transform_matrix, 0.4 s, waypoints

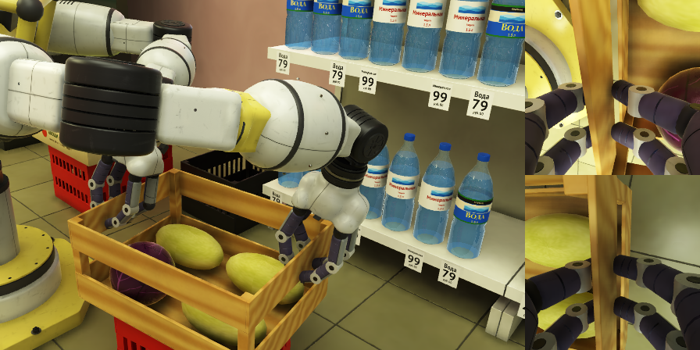R 779 -528 361, -15 20 -97, 67 -70 -25, 2, tips 29 -16 234, 29 11 234, -29 11 234, -29 -16 235. L 375 -232 368, -30 5 -95, 62 -75 -23, 2, tips 30 10 234, 29 -17 234, -29 -17 234, -29 10 233. Camera 419 -1418 991, 25 88 -40, 97 -26 3
right matrix: 0.730 0.666 -0.150 0.779 0.683 -0.703 0.201 -0.528 0.028 -0.249 -0.968 0.361; gripper: 0.002; thumb: 0.029 -0.016 0.234; index: 0.029 0.011 0.234; middle: -0.029 0.011 0.234; ring: -0.029 -0.016 0.235
left matrix: 0.722 0.624 -0.297 0.375 0.665 -0.746 0.048 -0.232 -0.192 -0.233 -0.954 0.368; gripper: 0.002; thumb: 0.030 0.010 0.234; index: 0.029 -0.017 0.234; middle: -0.029 -0.017 0.234; ring: -0.029 0.010 0.233

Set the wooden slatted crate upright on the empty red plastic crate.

right matrix: 0.717 0.681 -0.148 0.782 0.696 -0.690 0.199 -0.533 0.033 -0.246 -0.969 0.339; gripper: 0.001; thumb: 0.029 0.010 0.220; index: 0.029 -0.026 0.212; middle: -0.029 -0.028 0.212; ring: -0.029 0.023 0.213
left matrix: 0.701 0.644 -0.307 0.371 0.682 -0.731 0.025 -0.249 -0.208 -0.227 -0.951 0.345; gripper: 0.000; thumb: 0.029 -0.017 0.219; index: 0.029 0.021 0.213; middle: -0.029 0.022 0.213; ring: -0.029 -0.026 0.212
